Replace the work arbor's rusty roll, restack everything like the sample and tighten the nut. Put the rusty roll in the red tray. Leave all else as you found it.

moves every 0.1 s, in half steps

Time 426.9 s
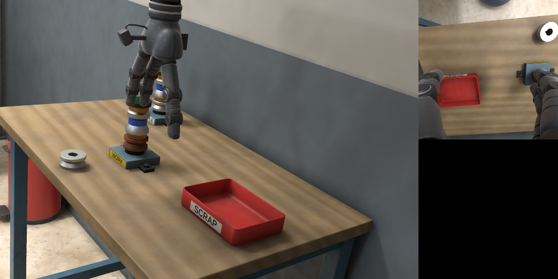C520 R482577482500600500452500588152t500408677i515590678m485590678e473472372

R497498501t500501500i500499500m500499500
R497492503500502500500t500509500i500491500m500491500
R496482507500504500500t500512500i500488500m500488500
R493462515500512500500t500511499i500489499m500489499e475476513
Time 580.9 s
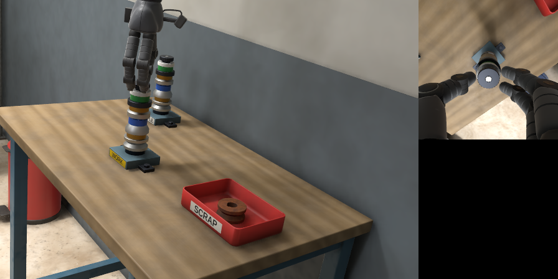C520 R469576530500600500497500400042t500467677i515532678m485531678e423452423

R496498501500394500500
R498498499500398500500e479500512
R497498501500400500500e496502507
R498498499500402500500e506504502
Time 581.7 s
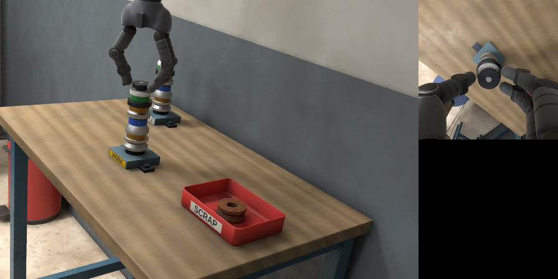C520 R469576530500600500599500488042t500467677i515532678m485531678e418450425

R498498499500406500500e505504504
R498496499500420500500e505504504
R497498501501442498500e505504504
R497498501501470498500
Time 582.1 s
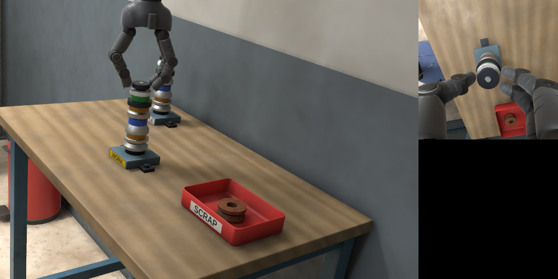C520 R469576530500600500592500538042t500467677i515532678m485531678e418450425

hold
hold
Rt500502500i500499500m500499500
R498498499500502500500t500506500i500491500m500491500e517506499
R496498499500504500500i500490500m500490500e524508497
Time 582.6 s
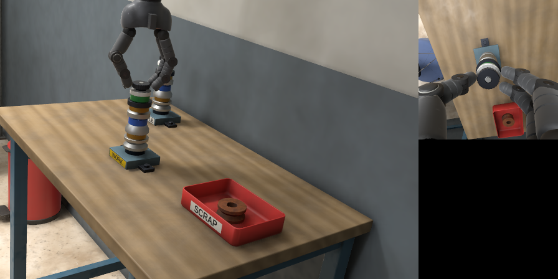C520 R469576530500600500592500539038t500469677i515530678m485530678e418450424

R498498499500506500500t500506500i500496500m500496500e524508497
R497498501500518500500t500501499e531512495
R497498501500536500500t500509497i500496498m500495498e542516492
R498498499500570500500t500516494i500489496m500488496
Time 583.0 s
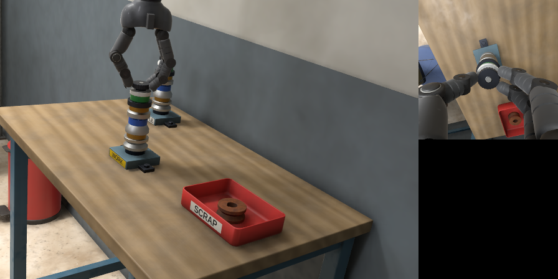C520 R469576530500600500595500530032t500471677i515525678m485526678e424452422

R498498499500602500500t500521492i500485495m500484495
R498498499500618500500
R498498499500618500500
R498498499499616502500
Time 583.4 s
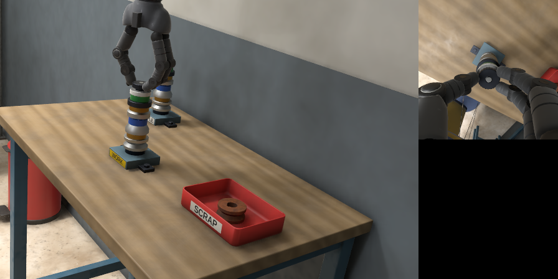C520 R469576530500600500586500449028t500473676i515523677m485524677e435456419

R496498501499616502500
R496498499500616500500
R496498499498616499500
R496498499500614500500
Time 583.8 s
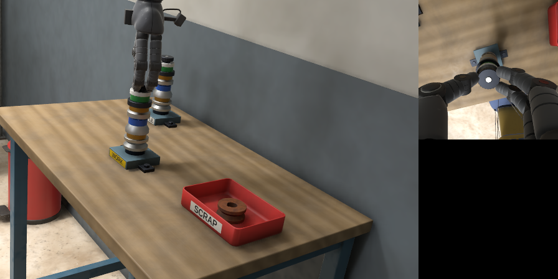C520 R469576530500600500519500402028t500473676i515523677m485524677e447463418

R496498501500612500500
R494498500500604500500
R494498500499590502500
R494498500500576500500e523524507
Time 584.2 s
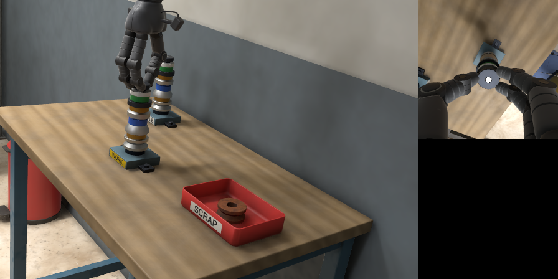C520 R470576529500600500446500416028t500473676i515523677m485524677e456470417

R494498500500564500500e506510508
R493498502500558500500
R495498503500556500500
R495498503500556500500
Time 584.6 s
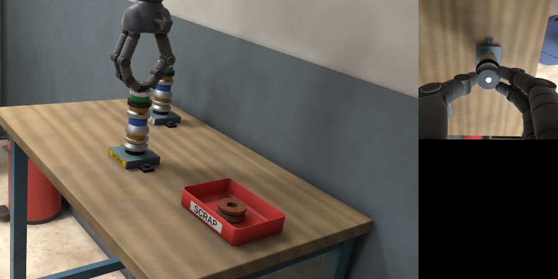C520 R469576529500600500415500447028t500472676i515523677m485524677e458473417

R495498503500556500500e510514507
R495498503500556500500e496498507
R495498503500558500500
R495498503500558500500e506510506
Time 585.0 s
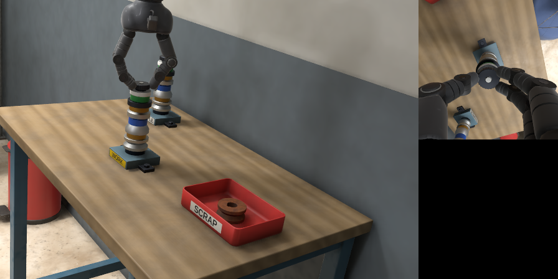C520 R469576529500600500401500486028t500472676i515522677m485524677e459473418

R495498503500558500500e505508506
R495498503500558500500e496500505
R495498503500558500500e492494504
R495496503500558500500
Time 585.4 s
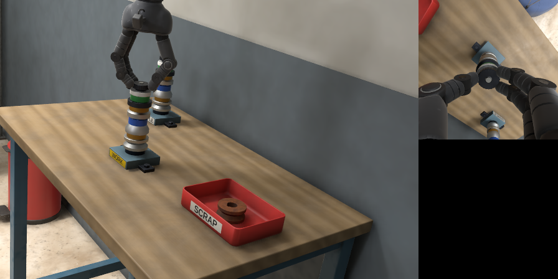C520 R469576529500600500404500527028t500472676i515522677m485524677e459473418

R495498503500558500500e507510504
R497498503500550500500e501504504
R495496503501536498500e492496504
R497498503501526498500
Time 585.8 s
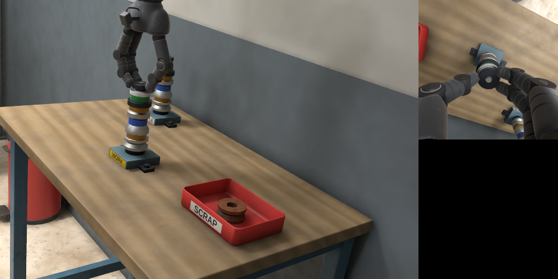C520 R469576529500600500418500558028t500472676i515522677m485524678e459473418

R497498503500522500500
R497496503500522500500e505506506
R497498503500522500500
R497498503500522500500
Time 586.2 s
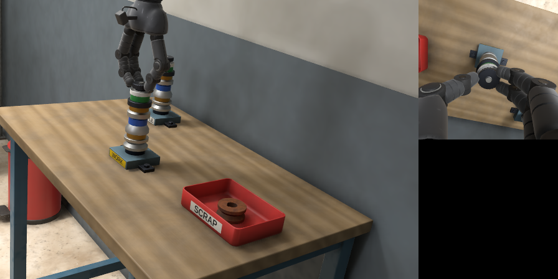C520 R469576529500600500426500567028t500472676i515522677m485525678e459473418

R497498501500500500500i500489497m500484495
R497498501
hold
hold
hold
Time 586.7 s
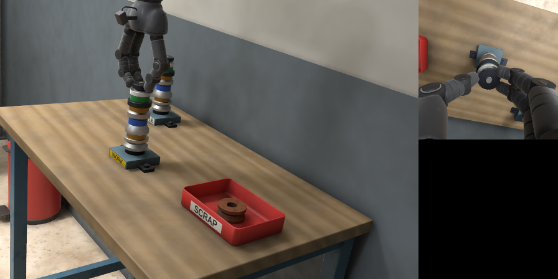C520 R469576529500600500427500568029t500472676i515522677m485525678e460473418

Rt500519494m500484495
Rt500509498i500495499m500492498
R497496501t500499500i500501500m500500501
Rt500499500i500502500m500502500
Rt500498500i500503500m500503500
R497498501t500497499i500503499m500504499
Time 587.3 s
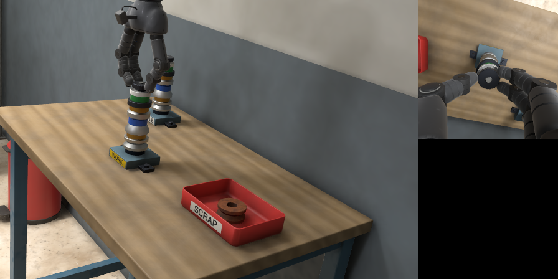C520 R469576529500600500427500568033t500470677i515525677m485527678e460473417

Rt500491500i500511500m500509500
Rt500483500i500521500m500516500
Rt500477500i500526501m500523500
Rt500474500i500528501m500526500
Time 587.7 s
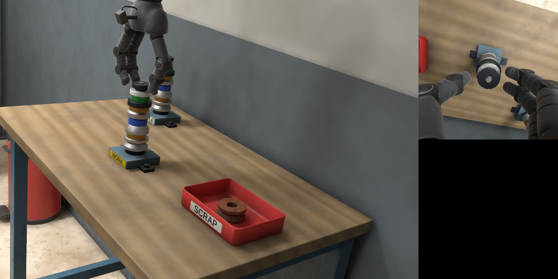C520 R469576529500600500427500569066t500454677i515543678m485542678e460473418

Rt500474500i500527500m500528500
Rt500473500i500527500m500524500
Rt500473500i500524500m500527500
Rt500480500i500518500m500522499
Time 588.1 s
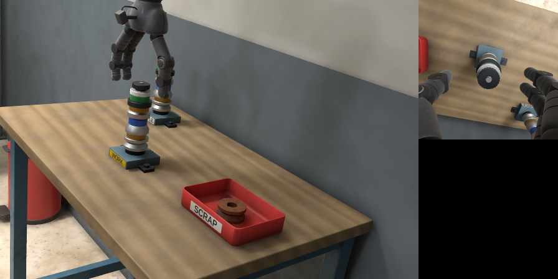C520 R469576529500600500427500569125t500425677i515573679m485571679e460473418

Rt500491500i500510500
Rt500496500i500508499m500506499
Rt500497499m500502500
Rt500498500i500503500
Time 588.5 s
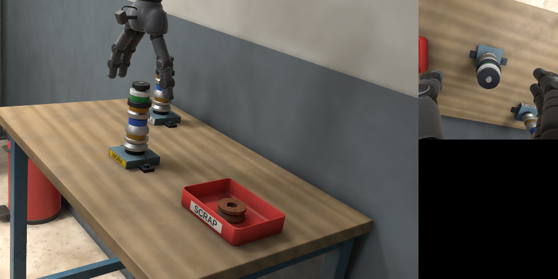C520 R469576529500600500427500569152t500409677i515590678m485590678e460473418

hold
hold
R497496501
hold
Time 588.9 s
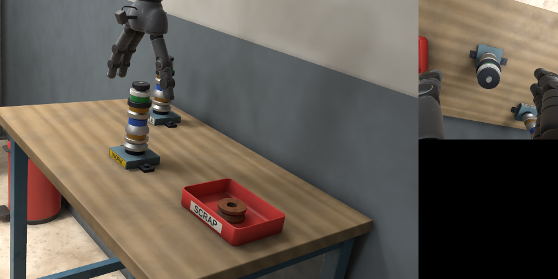C520 R469575529500600500427500569152t500408677i515591678m485590678e460473418

R496496501
R496490501
R498478499
R496462499
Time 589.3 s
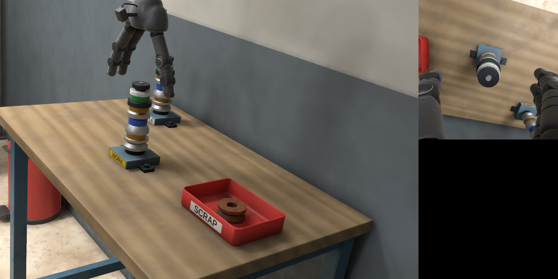C520 R469573529500600500427500569152t500408677i515591678m485590678e459472417

R494446498e458462499
R487434494e445448493
R477428486501500498500e454454486
R462432475e470464474
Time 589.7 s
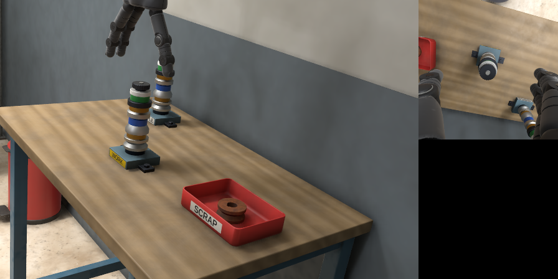C520 R467561528500600500427500569152t500408677i515591678m485590678e450463415

R447434462e476466463
R438436457e474462456
R437442459e459454458
R449454469e458460468
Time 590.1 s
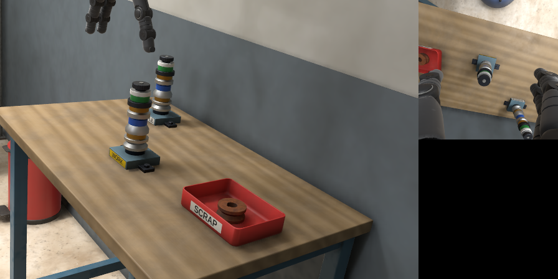C520 R456548519501600501427500569152t500408677i515591678m485590678e443454405

R465470478e472476481
R484484491
hold
hold
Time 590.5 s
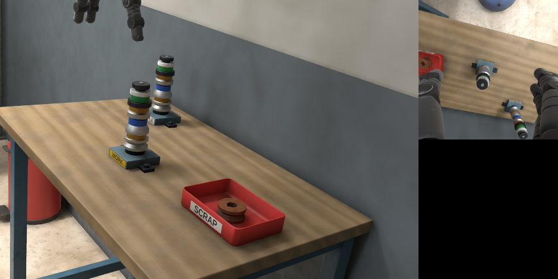C520 R451544516501600500427500569152t500408677i515591678m485590678e439450402

R496498501
hold
hold
hold
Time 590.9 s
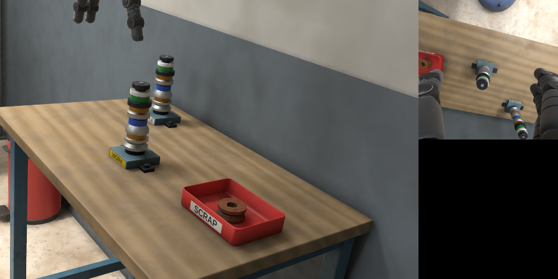C520 R451544516501600500427500569152t500408677i515591678m485590678e439450402

hold
hold
hold
hold
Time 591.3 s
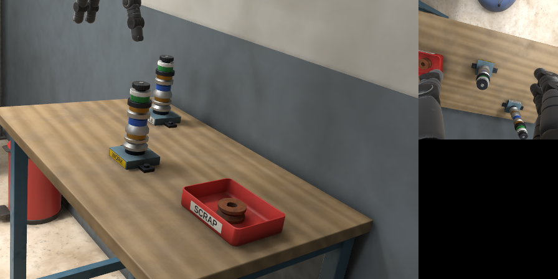C520 R451544516500600500427500569152t500408677i515591678m485590678e439450402

hold
hold
hold
hold
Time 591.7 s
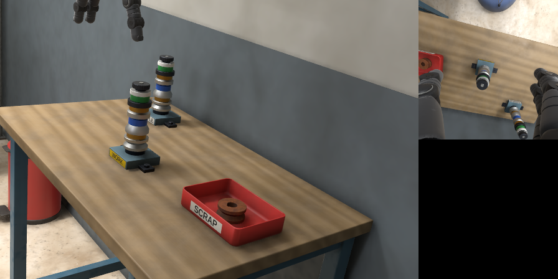C520 R451544516500600500427500569152t500408677i515591678m485590678e439450402

done
